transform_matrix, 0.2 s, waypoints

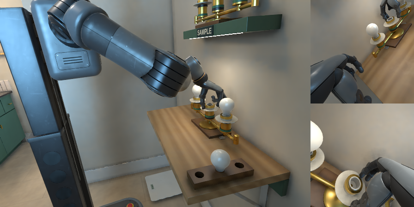R 587 -118 126, -1 0 -100, 98 -19 -1, 59, tips 17 9 123, 27 83 124, 6 86 124, -13 40 67. L 484 250 167, 0 0 -100, -90 45 0, 38, tips 17 -9 115, 27 -83 116, 6 -44 75, -13 -40 67. Base. Camera 124 -769 421, 26 91 -33, 95 -31 -9
right matrix: 0.189 0.982 -0.005 0.587 0.982 -0.189 0.004 -0.118 0.003 -0.006 -1.000 0.126; gripper: 0.059; thumb: 0.017 0.009 0.123; index: 0.027 0.083 0.124; middle: 0.006 0.086 0.124; ring: -0.013 0.040 0.067
left matrix: -0.446 -0.895 0.000 0.484 -0.895 0.446 -0.001 0.250 0.000 0.000 -1.000 0.167; gripper: 0.038; thumb: 0.017 -0.009 0.115; index: 0.027 -0.083 0.116; middle: 0.006 -0.044 0.075; ring: -0.013 -0.040 0.067
base: 0.000 0.000 0.000

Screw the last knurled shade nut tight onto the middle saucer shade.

right matrix: 0.188 0.982 -0.001 0.590 0.982 -0.188 0.002 -0.098 0.002 -0.002 -1.000 0.126; gripper: 0.060; index: 0.027 0.085 0.124; ring: -0.013 0.040 0.066
left matrix: -0.446 -0.895 0.001 0.484 -0.895 0.446 -0.002 0.250 0.002 -0.001 -1.000 0.167; middle: 0.006 -0.043 0.074; ring: -0.013 -0.040 0.066
